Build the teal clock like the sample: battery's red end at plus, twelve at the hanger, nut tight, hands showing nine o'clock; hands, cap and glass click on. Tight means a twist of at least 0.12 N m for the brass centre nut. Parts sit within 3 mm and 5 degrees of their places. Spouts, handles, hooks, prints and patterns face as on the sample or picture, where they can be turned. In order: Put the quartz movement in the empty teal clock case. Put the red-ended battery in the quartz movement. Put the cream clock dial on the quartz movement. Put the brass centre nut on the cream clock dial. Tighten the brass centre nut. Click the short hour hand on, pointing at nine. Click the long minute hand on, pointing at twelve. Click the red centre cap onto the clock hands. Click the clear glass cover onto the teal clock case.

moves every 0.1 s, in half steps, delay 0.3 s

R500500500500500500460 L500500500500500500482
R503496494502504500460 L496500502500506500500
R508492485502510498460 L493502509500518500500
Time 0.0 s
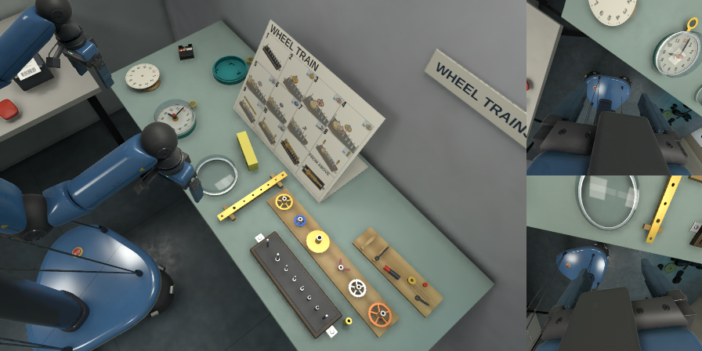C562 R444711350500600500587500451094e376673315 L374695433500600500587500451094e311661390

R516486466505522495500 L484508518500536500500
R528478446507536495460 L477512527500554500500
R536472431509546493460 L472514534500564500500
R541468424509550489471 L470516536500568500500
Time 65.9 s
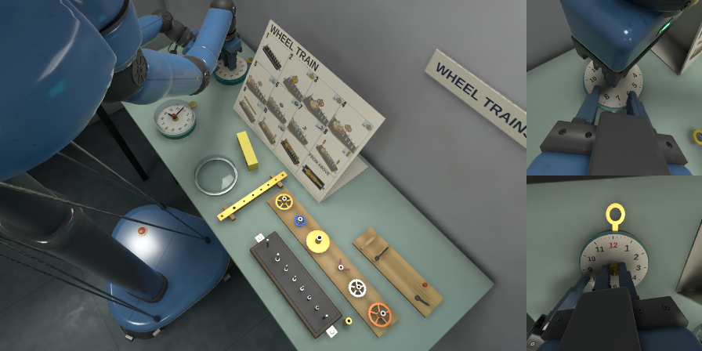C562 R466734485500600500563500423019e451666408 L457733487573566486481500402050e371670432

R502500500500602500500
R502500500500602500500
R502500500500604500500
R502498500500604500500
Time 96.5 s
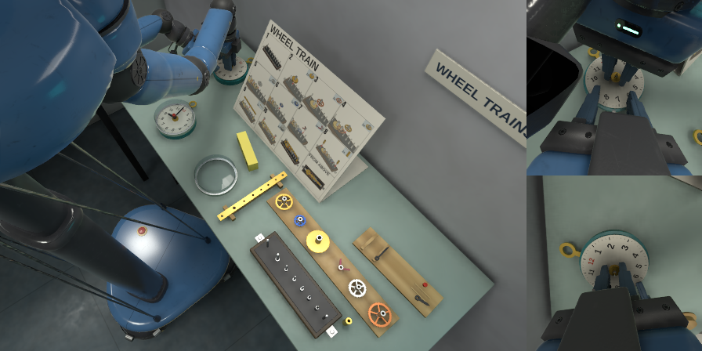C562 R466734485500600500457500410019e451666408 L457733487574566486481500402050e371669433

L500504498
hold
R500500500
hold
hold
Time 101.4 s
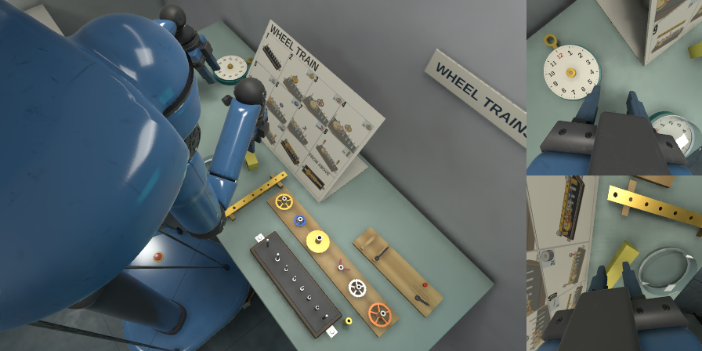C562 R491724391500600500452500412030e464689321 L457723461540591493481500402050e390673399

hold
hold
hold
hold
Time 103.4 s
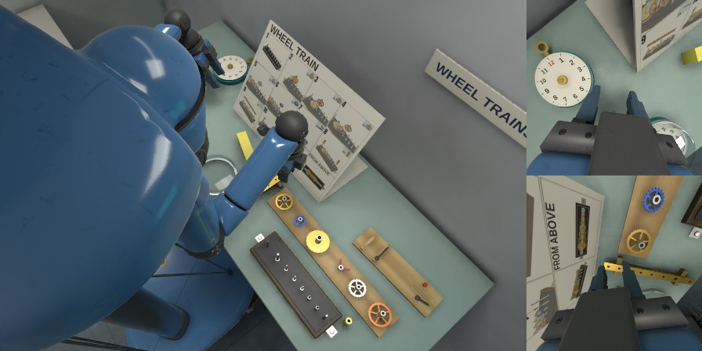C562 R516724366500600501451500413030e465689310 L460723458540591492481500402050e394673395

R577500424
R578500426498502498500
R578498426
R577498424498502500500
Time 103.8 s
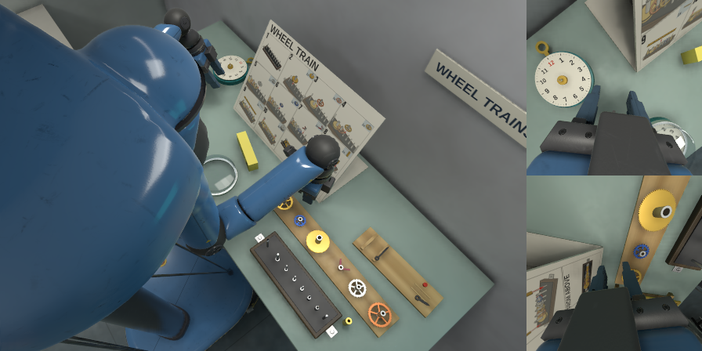C562 R533724350500600501449501414030e466689312 L460723458540591492481500402050e394673395

R577500424
R577500424498502498500
R577500424500504498500
R577498424
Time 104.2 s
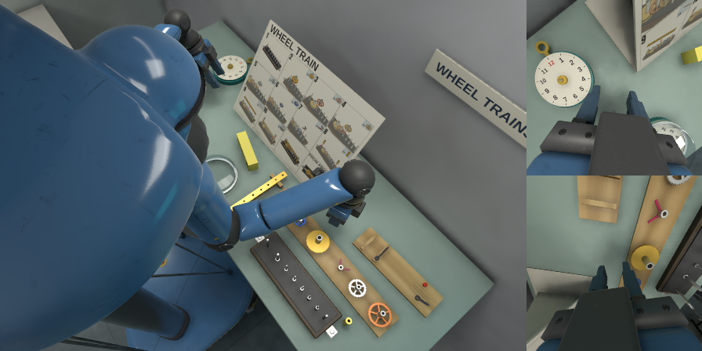C562 R550724333499600501448500415030e474689315 L460723458540591492481500402050e394673395

R577498424498502498500
R577498424
R578498426
R578498426500502500500
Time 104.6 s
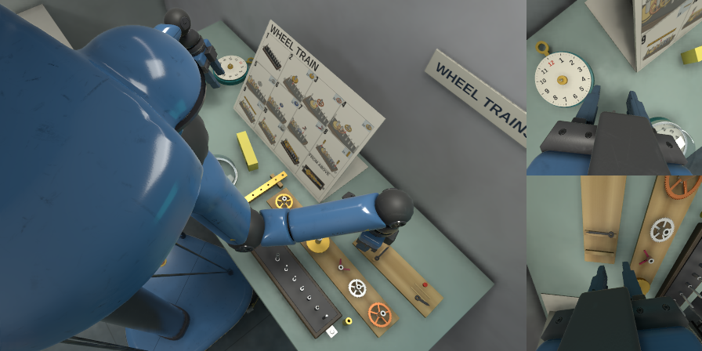C562 R566724317500600501446501416030e488687314 L460723458540591492481500402050e394673395

R578500426
R574500427498502498500
R568502431498504498500
R552516449
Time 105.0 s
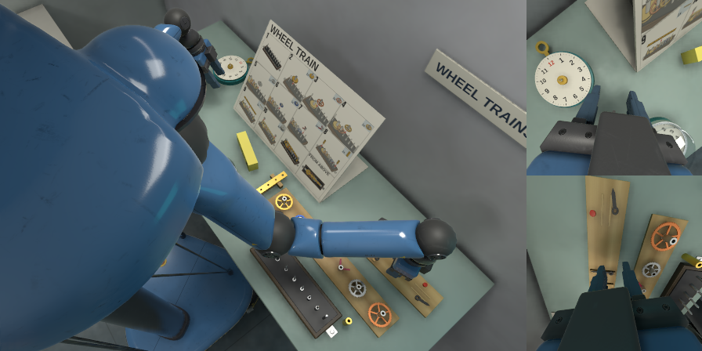C562 R583724300499600501445500416030e504682309 L460723458540591492481500402050e394673395

R534532468
R516532486
R506522497
R500512502
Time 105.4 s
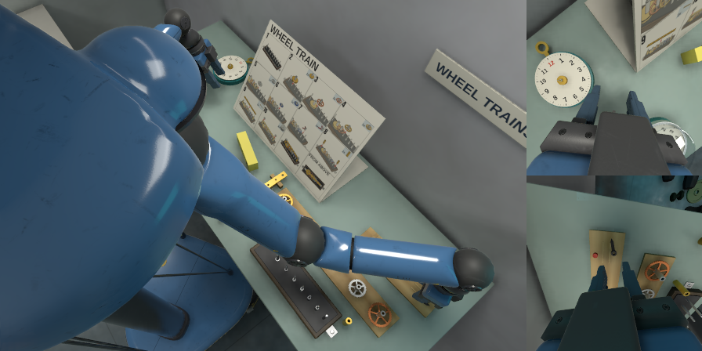C562 R596727287499600500444500417030e517673303 L460723458540591492481500402050e394673395

hold
hold
hold
hold
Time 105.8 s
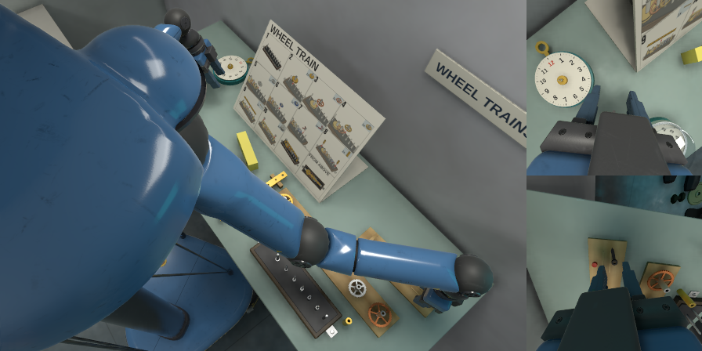C562 R598731286500600500444500417030e519672302 L460723458540591492481500402050e394673395

hold
R500498498
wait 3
R504506498499504494493
R505512495499506490500
R505520495497506488500
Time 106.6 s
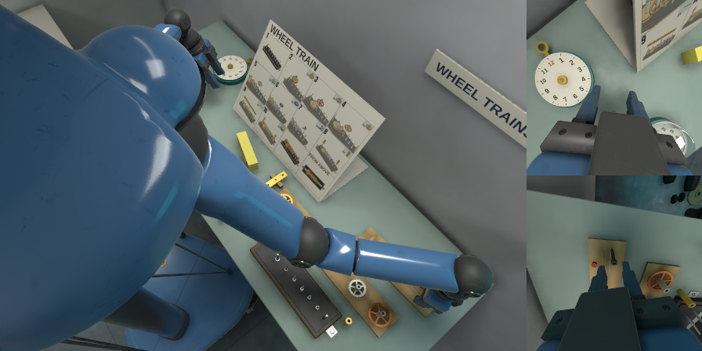C562 R598731286500600500444500417030e519672302 L460723458540591492481500402050e394673395

R505526495496504486500
R504524498497502492500
R502516498
R500508500
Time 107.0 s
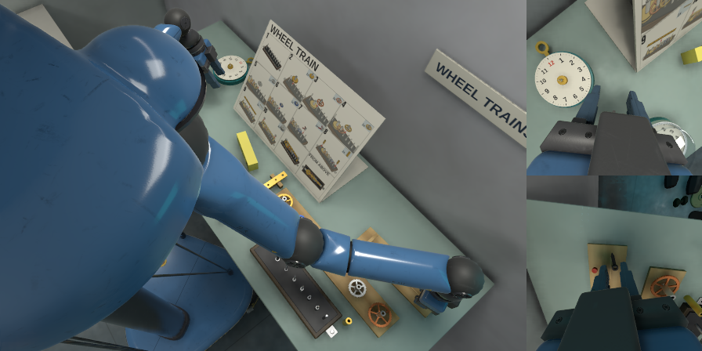C562 R599735285507600498441503419023e517674302 L460723458540591492481500402050e394673395

hold
R500500500500500500477
hold
hold
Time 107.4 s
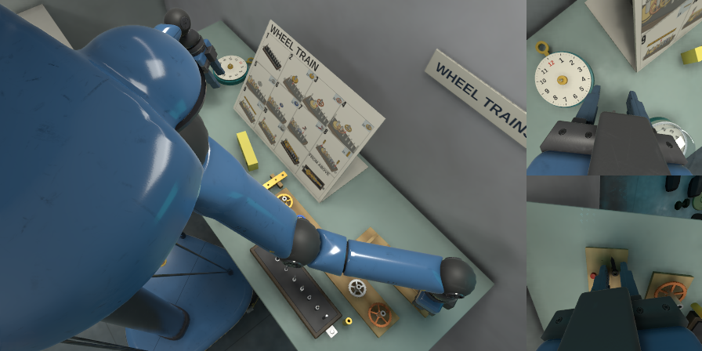C562 R599738285509600497441503420023e516675303 L460723458540591492481500402050e394673395

hold
hold
hold
hold
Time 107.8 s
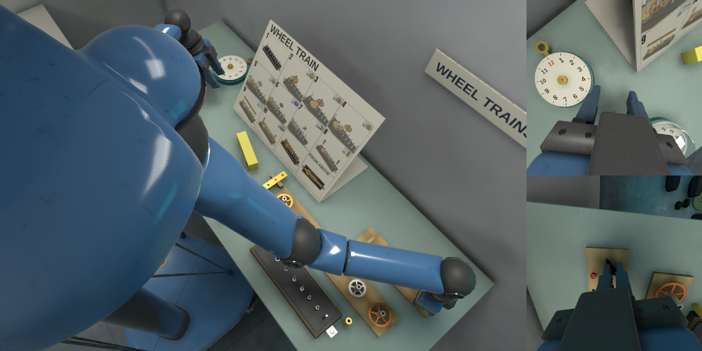C562 R599738285509600497441503420011e516675303 L460723458540591492481500402050e394673395

hold
R498486500
R498470502500498500500
R491448509500486500500
R476434521500474500500
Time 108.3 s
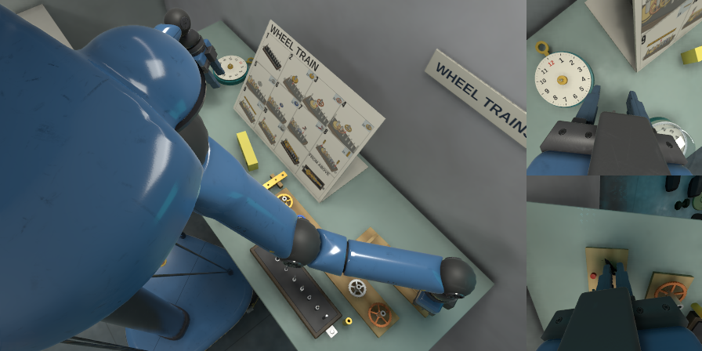C562 R599738285509600497441503420011e516675303 L460723458540591492481500402050e394673395

R451448542500468502500
R429474563500464502500
R420490574500464502500
R418498574500464502500
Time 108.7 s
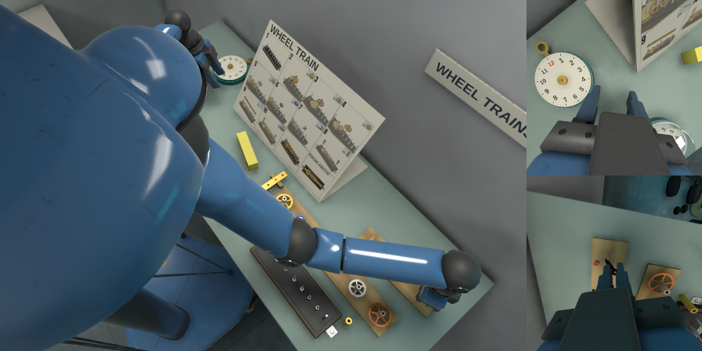C562 R597728287510599498449503414011e513677304 L460723458540591492481500402050e394673395

R418500574500462502500
R416502575500462504500
R416502573500462504500
R418500572500462502500
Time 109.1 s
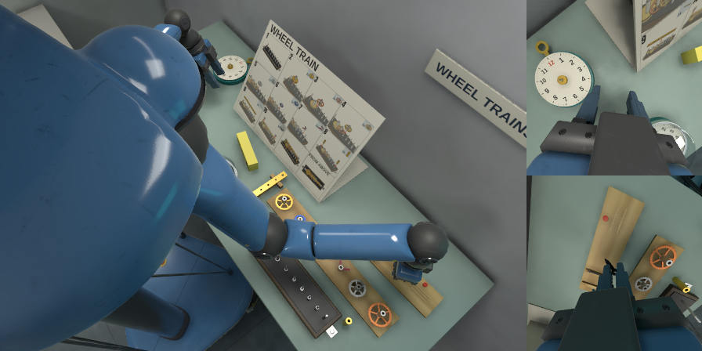C562 R578724304509600500477503403011e493685311 L460723458540591492481500402050e394673395

R418500574500464502500
R418500574500464502500
R416500575500462502500
R418500574500462502500
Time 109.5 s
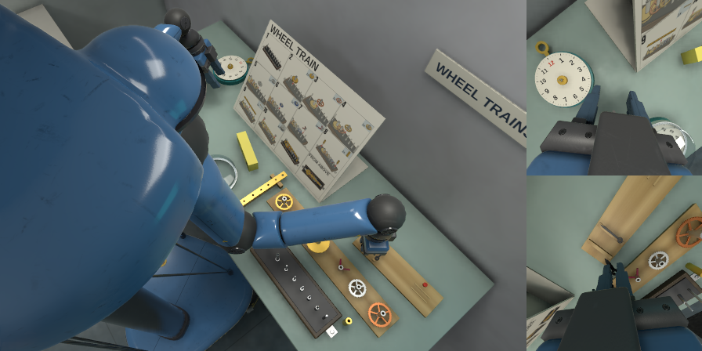C562 R563724318508600502502502400011e481688313 L460723458540591492481500402050e394673395

R418502572500464502500
R418502572500464502500
R418500574500462502500
R418500574500462502500
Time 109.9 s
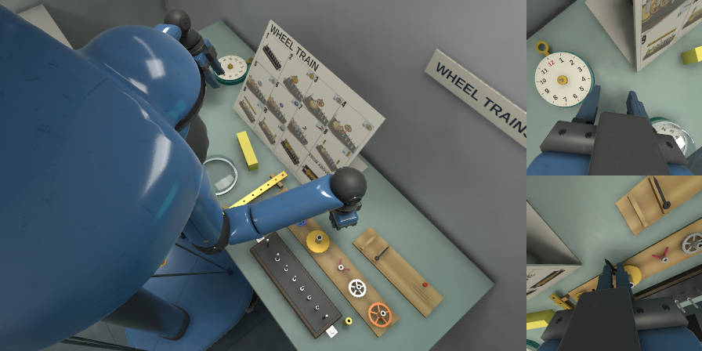C562 R544724334506600503530501405011e467689313 L460723458540591492481500402050e394673395

R418500574500464502500
R418500574500464502500
R418500574500462502500
R418500572500462504500
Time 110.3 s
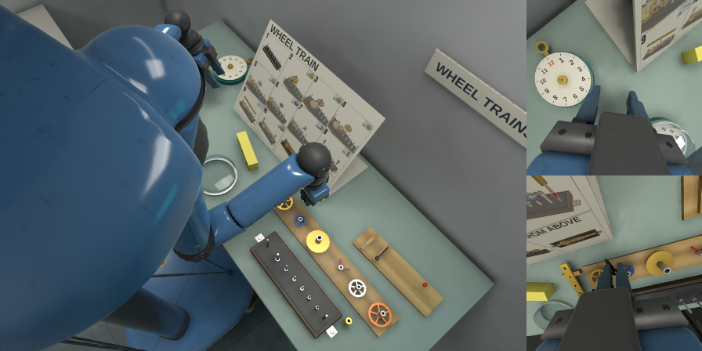C562 R524724352504600504558501419011e458689306 L460723458540591492481500402050e394673395

R420500572500464504500
R424502570500466502500
R435502558500472502500
R447500547500476502500
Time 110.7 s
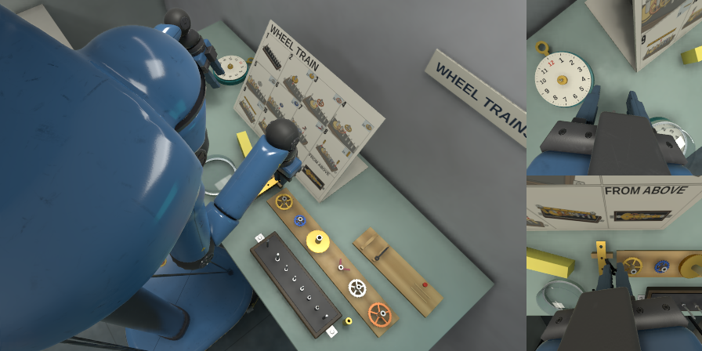C562 R509724366503600504576500435011e460689304 L460723458540591492481500402050e394673395

R466500532500484502500
R480500521500492500500
R491500509500496500500
R496500502
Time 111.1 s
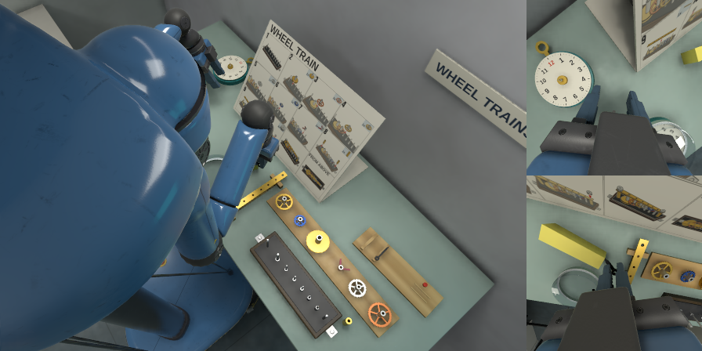C562 R494724379501600503589501454011e464689306 L460723458540591492481500402050e394673395

hold
hold
B502503500
B507512500
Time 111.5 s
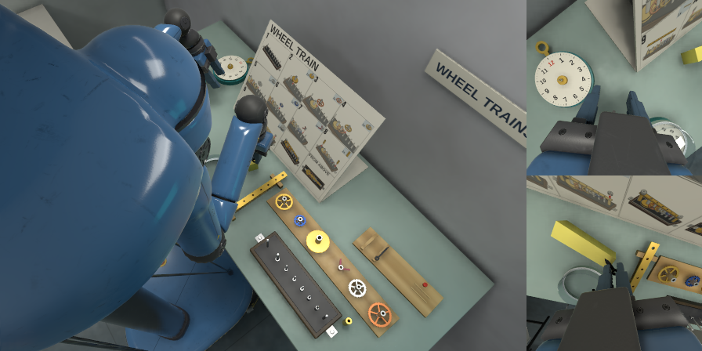C562 R491724381501600503591501458011e465689308 L460723458540591492481500402050e394673395

B515524500
B523536499
B528544499
B530549500
B530548500
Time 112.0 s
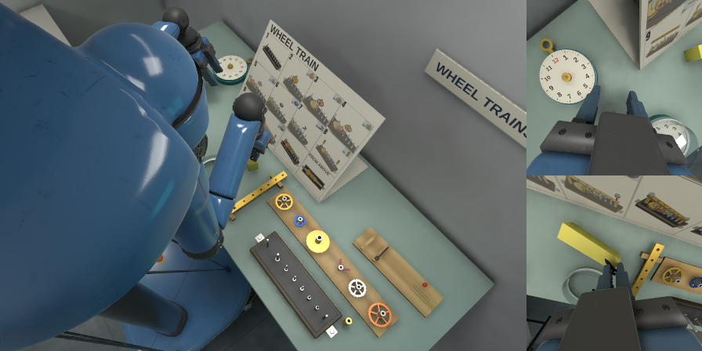C562 R489724385500600504591502458011e462689312 L457722461540592493481501402050e390673399

B528544500
B523536499
R505498493502500502500 B516526499
B508513500
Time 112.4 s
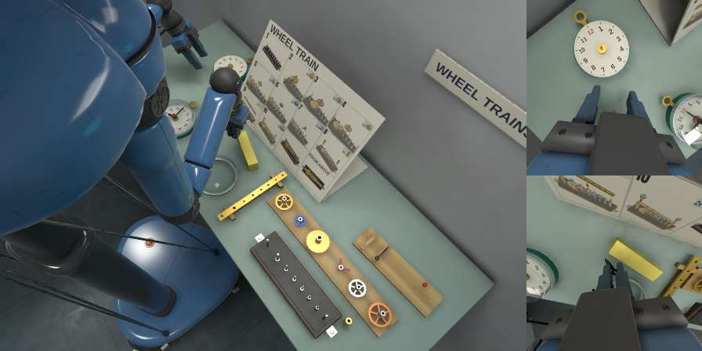C562 R473724406501600503591500458011e447689332 L441723482540591492481500402050e375673419

hold
hold
hold
hold
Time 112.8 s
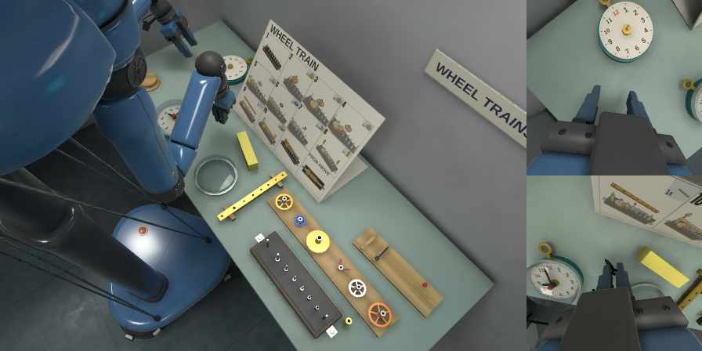C562 R464724418501600503590501457011e438689343 L433723494540591492481500402050e367673430

hold
hold
R496500513500496500500 B500500500
R495500523500490500500
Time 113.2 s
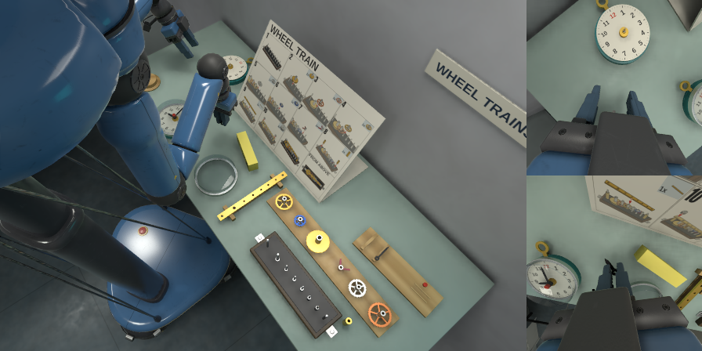C562 R466724415500600504590502457011e439689342 L434723492540591493481500402050e367673430

R493500543500480500500
R490500566500472500500
R490500586498466500500
R494500599498462500500
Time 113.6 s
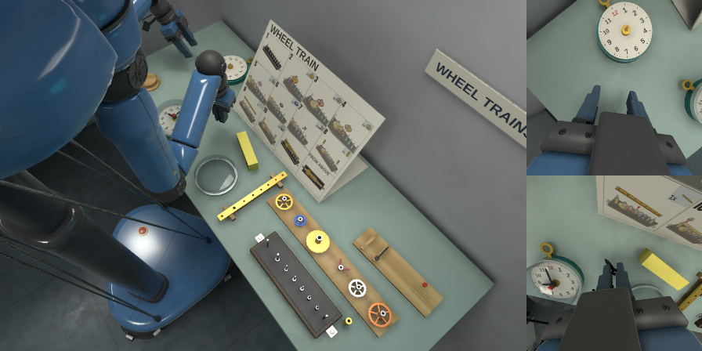C562 R464724419500600504592501461011e439689345 L433723493540591492481500402050e367673430

R498500603500462500500
R502498600500462500500
R506496598500462500500
R506496598500462500500
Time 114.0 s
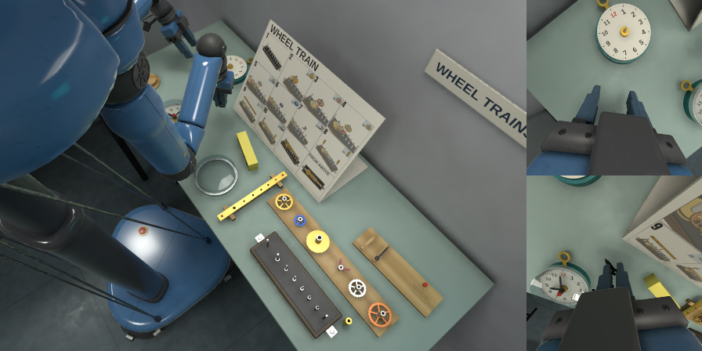C562 R463724436499600502599501485011e444688361 L434723493540591492481500402050e367673430

R506498600502460498500
R504498600502460498500
R504498596500464498500
R505498588500466500500
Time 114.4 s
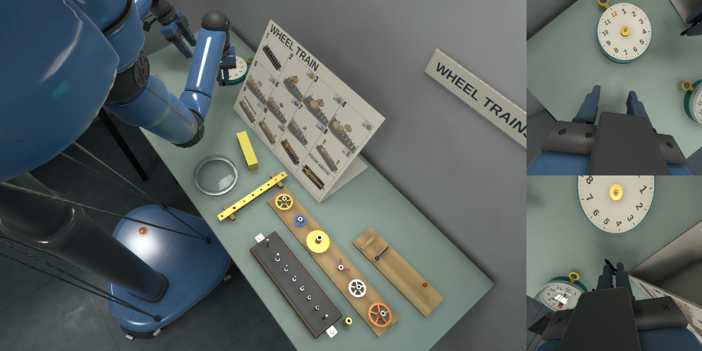C562 R463724459499600501599501514011e448682382 L434723493540591492481500402050e367673430

R505500570500472500500
R505504554502478500500
R502510530502486500500
R501512510502492500500
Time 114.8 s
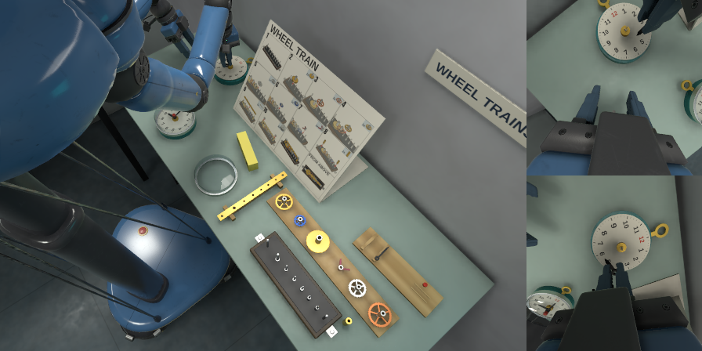C562 R464724480499600500591501542011e450671401 L433723493540591492481500402050e367673430

R500508500
R500504498500498500500
hold
hold
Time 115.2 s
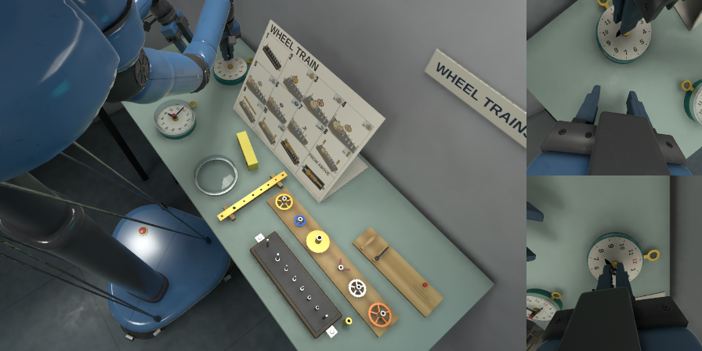C562 R465726488499600500585500552011e451665409 L434723493540591492481500402050e367673430

R503506496500504498500
R505514491500506498500
R503518494
R502518498
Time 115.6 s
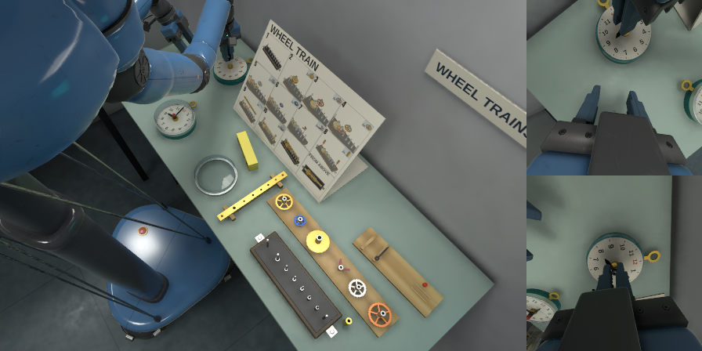C562 R465726487499600500585500553011e451665409 L433723493540591492481500402050e367673430

R500514498
hold
R500502502
hold
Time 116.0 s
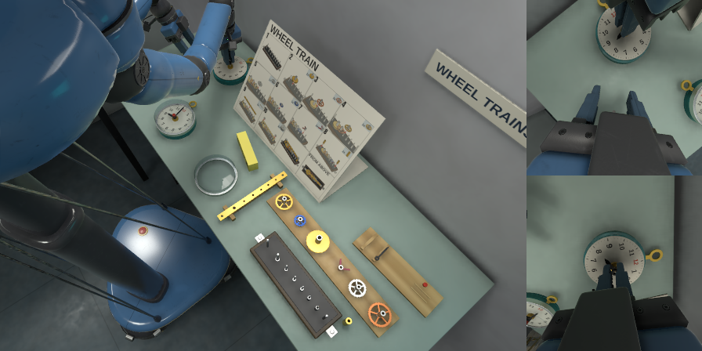C562 R466730486500600500586500551011e451666408 L433723493540591492481500402050e367673430

hold
R498500498
hold
R498500496
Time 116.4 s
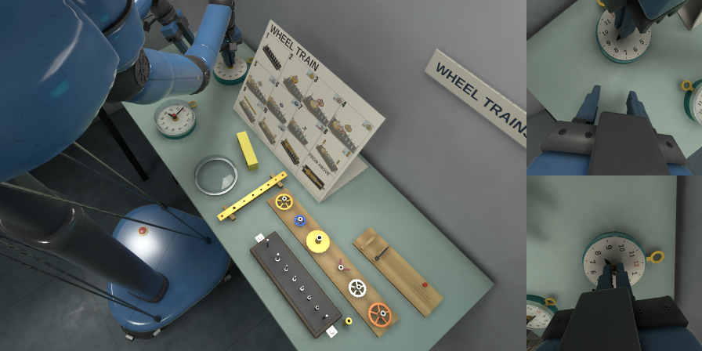C562 R466731487500600500586500551011e451665408 L433723493540591492481500402050e367673430

R500500498
R502500498
R502500500
R502500502
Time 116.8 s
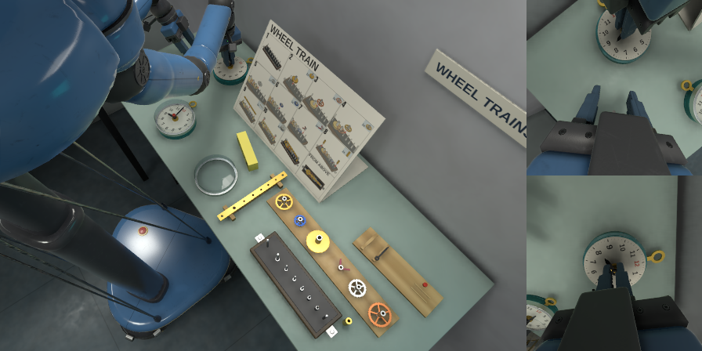C562 R465731486500600500586500551011e451666408 L434723493540591492481500402050e367673430

R500504502
R500506500
R500504498
hold
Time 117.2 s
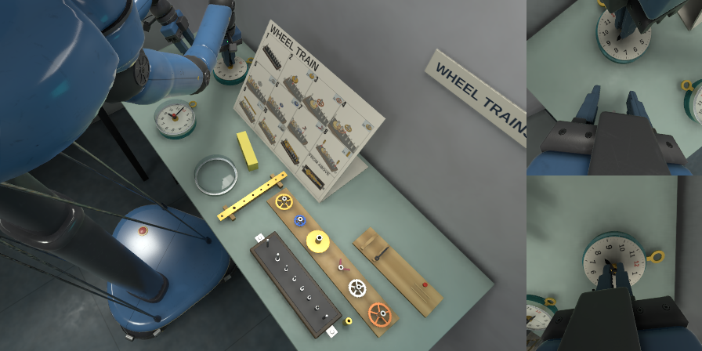C562 R466731486500600500586500551011e452666408 L433723493540591492481500402050e367673430

hold
R500508498
R500516498
R500520498
R500524498
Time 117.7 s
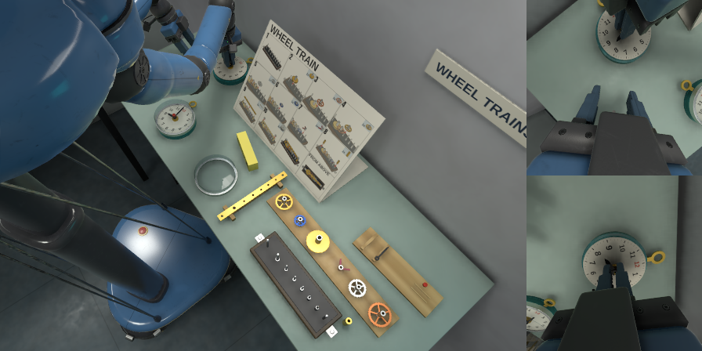C562 R466732486500600500586500551011e451666408 L433723493540591492481500402050e367673430

hold
R500524498
hold
hold
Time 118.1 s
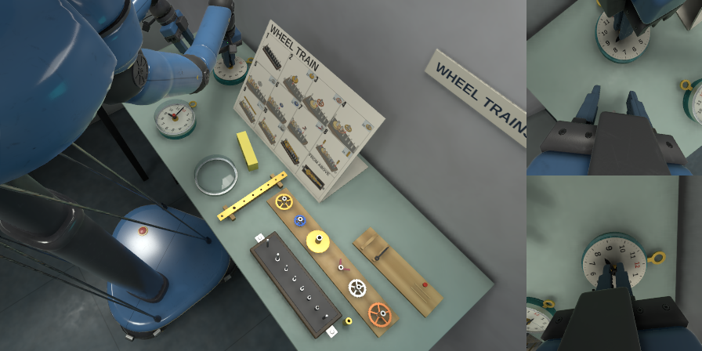C562 R466732486501600501586499551011e452665408 L433723492540591493481500402050e367673430

R500516498
R500508498
R500502498
R500496498
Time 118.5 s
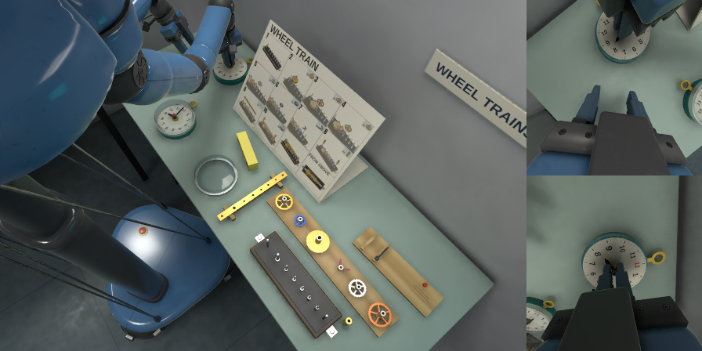C562 R466732486501600500586499551011e452665409 L433723492540591493481500402050e367673430

hold
hold
hold
R500496500
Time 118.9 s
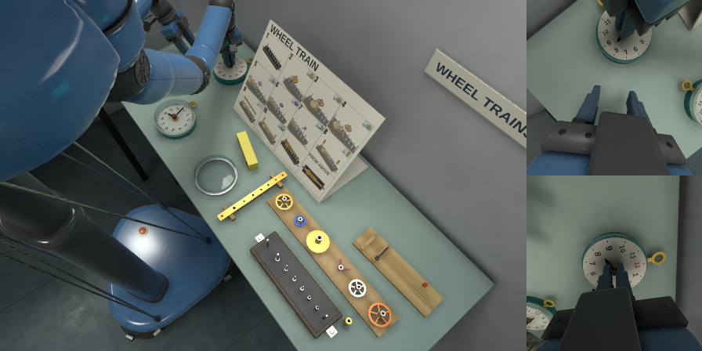C562 R466732486500600500586500551011e451666408 L434723493540591492481500402050e367673430

hold
hold
hold
hold
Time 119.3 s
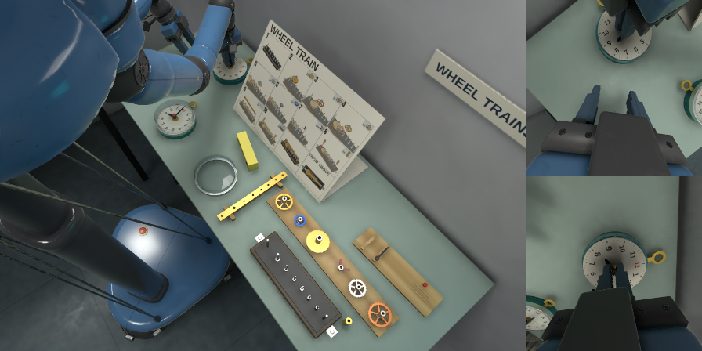C562 R465732486500600500586500551011e451666408 L433723493540591492481500402050e367673430

hold
R500504500
R500508500500504500500
R500506500500520500500
R500504500500538500500
R500504500500548500500
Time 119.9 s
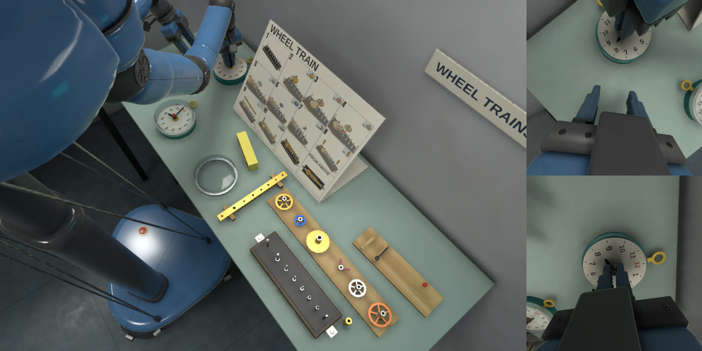C562 R466732486500600500586500551011e451665408 L433723493540591492481500402050e367673430

R500504498500548500500
R498504498500530500500
hold
hold
